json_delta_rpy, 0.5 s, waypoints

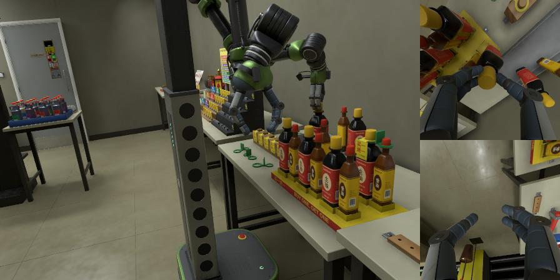R -40 -641 359, -3 -21 -98, 99 -17 1, 42, tips 0 -30 145, 12 29 147, -12 29 146. L 391 -244 293, -1 0 -100, 77 63 0, 20, tips 0 16 144, 12 -19 146, -12 -22 147. Base. Camera -302 -1251 536, 22 93 -29, 96 -26 -10

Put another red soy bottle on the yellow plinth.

{"right": {"position": {"x": 0.2, "y": -0.3, "z": -0.1}, "rotation": {"roll": 0.0, "pitch": 0.1, "yaw": 0.0}, "thumb": {"thumb_x": 0.0, "thumb_y": 0.5, "thumb_z": 0.1}, "index": {"index_x": 0.0, "index_y": 0.1, "index_z": -0.1}, "middle": {"middle_x": 0.0, "middle_y": -0.1, "middle_z": -0.1}}, "left": {"position": {"x": -21.8, "y": -11.4, "z": -8.6}, "rotation": {"roll": -0.8, "pitch": 0.9, "yaw": -9.6}, "grip": 0.04, "thumb": {"thumb_x": 0.0, "thumb_y": -29.0, "thumb_z": -16.0}, "index": {"index_x": 0.0, "index_y": 28.0, "index_z": -14.0}, "middle": {"middle_x": 0.0, "middle_y": 32.0, "middle_z": -16.0}}, "base": {"forward": -0.1, "left": 0.0, "turn_left": 0.0}}
